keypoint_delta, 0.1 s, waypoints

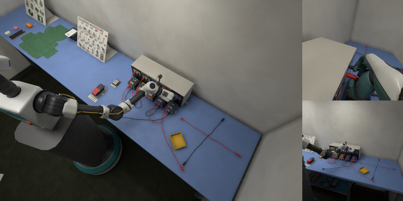R 149 1080 628, 47 85 21, 76 -27 -59, 12, tips 17 28 106, 17 66 107, 6 44 72, -10 40 62, -21 39 57. Base. Camera 1207, -2 87 49, 100 3 0

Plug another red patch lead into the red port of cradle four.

R510466484461518478460524490t500500500i500500500m500500502r500500503l500500502 B500500500
